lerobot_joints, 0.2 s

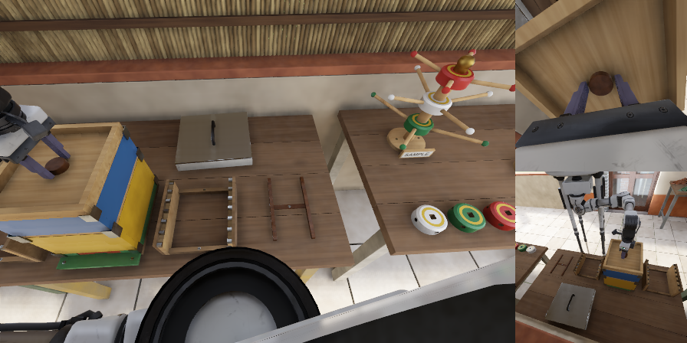R joints -85 101 85 90 79 95 107, 664 346 296, 0 0 -100, -92 38 0, 49. Torso joints 668. Base. Head -15 54. Camera 240 -19 710, 56 -15 -81, -26 -97 0
{"j1.pos": -85.1, "j2.pos": 100.8, "j3.pos": 84.6, "j4.pos": 90.0, "j5.pos": 79.0, "j6.pos": 95.4, "j7.pos": 106.5, "grip.pos": 44, "t1.pos": 668.3, "forward.pos": 0.0, "left.pos": 0.0, "turn_left.pos": 0.0, "pan.pos": -14.8, "tilt.pos": 54.5}

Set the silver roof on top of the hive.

{"j1.pos": -85.0, "j2.pos": 101.1, "j3.pos": 84.3, "j4.pos": 89.9, "j5.pos": 78.8, "j6.pos": 95.7, "j7.pos": 106.6, "grip.pos": 50, "t1.pos": 668.4, "forward.pos": 0.0, "left.pos": 0.0, "turn_left.pos": 0.0, "pan.pos": -14.8, "tilt.pos": 54.4}
